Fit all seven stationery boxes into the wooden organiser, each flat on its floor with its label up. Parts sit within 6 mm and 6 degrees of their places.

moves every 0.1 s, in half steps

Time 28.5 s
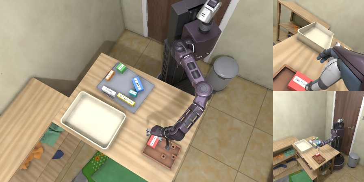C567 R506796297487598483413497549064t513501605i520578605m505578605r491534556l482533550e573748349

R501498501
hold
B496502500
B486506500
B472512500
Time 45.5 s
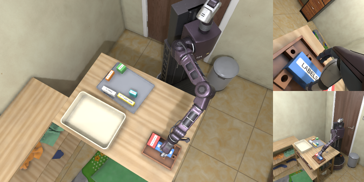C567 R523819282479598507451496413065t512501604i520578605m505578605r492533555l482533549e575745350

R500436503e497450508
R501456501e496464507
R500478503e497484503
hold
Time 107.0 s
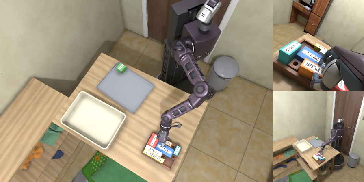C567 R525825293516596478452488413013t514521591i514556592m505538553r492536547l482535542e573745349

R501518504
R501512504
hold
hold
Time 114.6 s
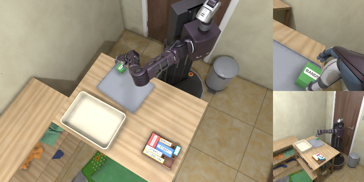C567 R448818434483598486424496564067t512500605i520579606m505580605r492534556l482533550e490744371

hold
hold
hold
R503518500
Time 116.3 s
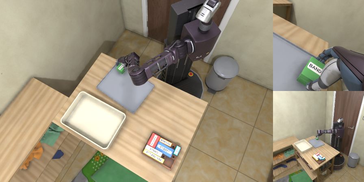C567 R448825434484598486423497564056t513504605i520573606m505571605r492534556l482533550e487747374

Rt500502500i500496500m500495500
Rm500495500
Rt500497500i500496500m500500499
Ri500496500m500501500
Ri500496500
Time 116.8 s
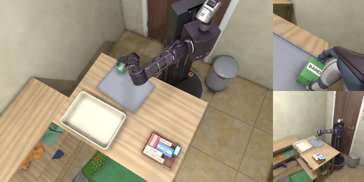C567 R448825434484598486423497564055t513502605i520569606m505569605r492534556l482533550e487747374

Rt500498499i500495499
Rt500498500i500495500
Rt500504500i500498499m500497499r500500499
Rt501512501i500498500m500494499r500500497l501500498
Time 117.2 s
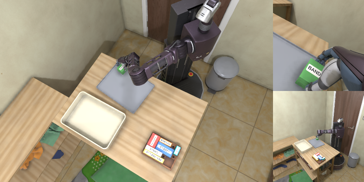C567 R448825434484598486423497564055t512499605i520565605m505569605r492534556l482533550e487747374

Rt501518500i499495499m500492498
R503486500t501514500i499493499m500495499r500500498l501500498
R503462500t500514500i499490499m500493499r500500498l500500498
R503432497r500500498l500500498
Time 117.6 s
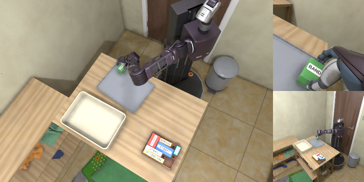C567 R448823434484598486423497564050t513504605i520566605m505566605r492534552l483533548e488746373

R504406496r500500498l500500498
R502404476501494501500r499500498l500500498
R500422439500486500500
R499454404500478500500t501515500r500500498l500501498
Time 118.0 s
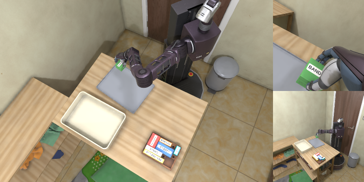C567 R448806429485598485420497561050t512503605i520565605m505565605r492534550l482533545e496738366

R497478384500472500500
R498492377500470500500
R498498377500470500500t502515500r500501499l500501499
R502500376500470500500
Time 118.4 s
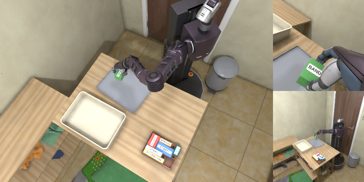C567 R447803406488598483411497545050t512503605i520565605m505565605r492534548l482534544e510732357

R502500376500468500500
R507498377500468500500e555478483
R509498377497470500500r499501499
R514498379497470500500
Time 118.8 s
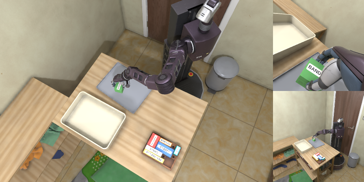C567 R448804381492598481403497525050t513503605i520565605m505565605r492535548l482535543e522728353

R516498379500468500500
R522498379500468500500
R526498380500468500500
R532498383499468499500
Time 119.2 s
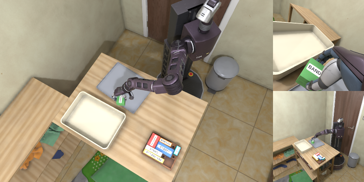C567 R452804358496598480400497505050t513503605i520565605m505565605r491536547l482535543e531727351

R536496382499466499500e530488499
R543496383499466501500e528488501
R549498386499466501500e527494499
R556498391500466500500
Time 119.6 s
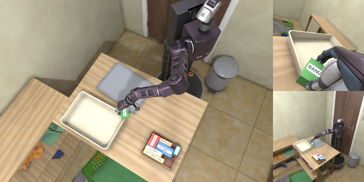C567 R460803335501598479402497482050t513503605i520565605m505565605r491536547l482535543e538725351

R560498392499466499500
R566496395499468499500t500515500
R571496401500468500500
R577496404500468500500e520496500
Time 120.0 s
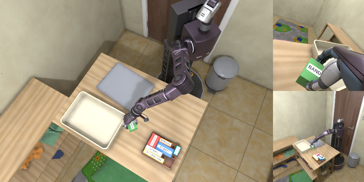C567 R473803314506598480408497461050t513503605i520565605m505565605r491536547l482535543e543724351

R580498407500468500500e517498500
R584498408499468499500e516502499
R587498411499468499500e521510496
R589498414499468499500e524516493
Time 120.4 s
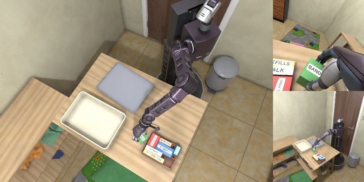C567 R486803298509598482417498444050t512503605i520565605m505565605r491536547l482535543e548724351

R591498418500468500500e528522492
R595496420500468500500e533528491
R595498423500470500500e534536489
R596496421499470499500
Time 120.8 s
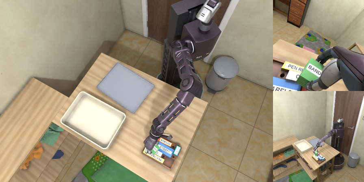C567 R504803282513598485431498428050t512503605i520565605m505565605r491536547l482535543e554730349

R596498424499470499500
R592506431499472499500
R580520439500476500500
R557536459499484501500
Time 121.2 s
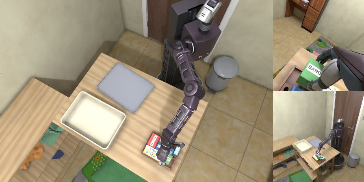C567 R524805266516598488447499415050t512503605i520565605m505565605r491536547l482535543e559740347

R532548478497490500500
R511542495
hold
R500504503
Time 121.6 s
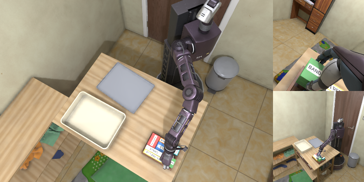C567 R528813262517598488451498413050t512503605i520565605m505565605r491536547l482535543e558747345

hold
hold
hold
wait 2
R500496506e496492501
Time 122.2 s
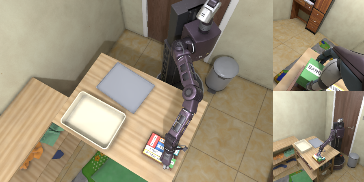C567 R528813262517598488451498413050t512503605i520565605m505565605r491536547l482535543e558747345

Re496492501
hold
R501496504
hold
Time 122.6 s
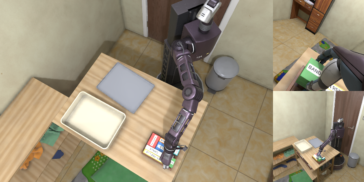C567 R528813263517598488451498413050t512503605i520565605m505565605r491536547l482535543e558746345

hold
R499500499500500497500
R499502496500498497500
R497502497
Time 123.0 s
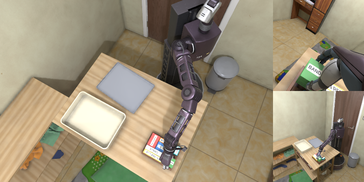C567 R528813262518598488452498413050t512503605i520565605m505565605r491536547l482535543e557747345

Rt502515500
hold
hold
R501498501499500499500
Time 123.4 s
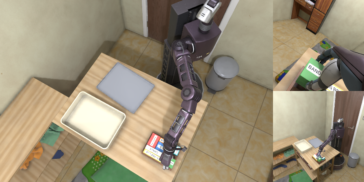C567 R528813262518598488452498412050t513503605i520565605m505565605r491536547l482535543e556747345

R501500501
R500508503
R500518503e500524497
R500522503e506530500
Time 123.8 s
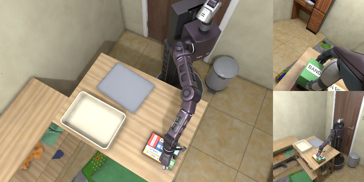C567 R528816262519597488452498412050t513503605i520565605m505565605r491536547l482535543e556749345

R503520503
R501514504
R501510504
R498506507
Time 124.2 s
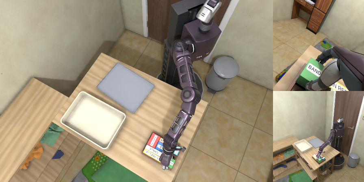C567 R528819262519597488452498412050t513503605i520565605m505565605r491536547l482535543e557752345

R500504508
R498504507t500515500i500492499
R501508504
R500516503
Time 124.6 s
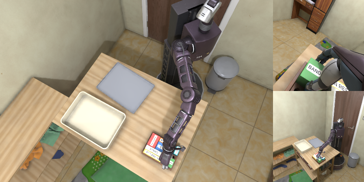C567 R527821263519597488452498412050t513503605i520565605m505565605r491536547l482535543e557753345

R501520501
R501514501
hold
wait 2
Rt500507500i499496499m500497499
